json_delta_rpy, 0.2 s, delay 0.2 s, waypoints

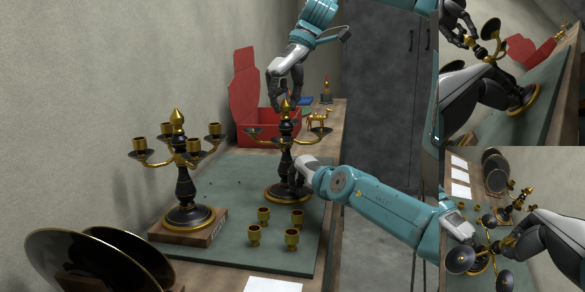R 434 -15 232, 0 -1 -100, 72 69 -1, 12, tips 15 29 124, 15 67 125, 6 45 64. L 404 20 48, 41 -49 -77, -49 59 -64, 0, tips 15 -41 124, 22 -51 125, 4 -49 125. Camera 288 810 408, 34 -89 -30, -94 -33 -8

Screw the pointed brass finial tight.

{"right": {"position": {"x": 0.5, "y": -0.1, "z": 0.9}, "rotation": {"roll": 0.1, "pitch": 0.1, "yaw": -49.0}, "grip": 0.00, "thumb": {"thumb_x": 1.0, "thumb_y": 6.0, "thumb_z": -1.0}, "index": {"index_x": 1.0, "index_y": -7.0, "index_z": -1.0}, "middle": {"middle_x": 0.0, "middle_y": 0.2, "middle_z": 0.5}}, "left": {"position": {"x": -0.9, "y": 1.0, "z": 0.3}, "rotation": {"roll": 0.1, "pitch": 0.3, "yaw": 0.1}, "thumb": {"thumb_x": 1.0, "thumb_y": -3.4, "thumb_z": -0.5}, "index": {"index_x": -0.6, "index_y": 2.1, "index_z": -0.7}, "middle": {"middle_x": 0.0, "middle_y": 0.3, "middle_z": -0.1}}}
